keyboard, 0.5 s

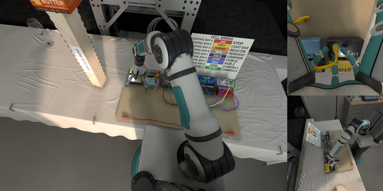R -34 801 566, -5 99 -12, -45 9 89, 100, tips 0 -118 127, 112 -37 129, 16 17 148, -19 27 145, -22 -12 148. Base. Camera 869, 0 88 47, 100 0 0

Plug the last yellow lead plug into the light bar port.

> r27 w3 i1 l1 x2 middle 3 2 1 ring 6 -10 -1 little 4 2 -1
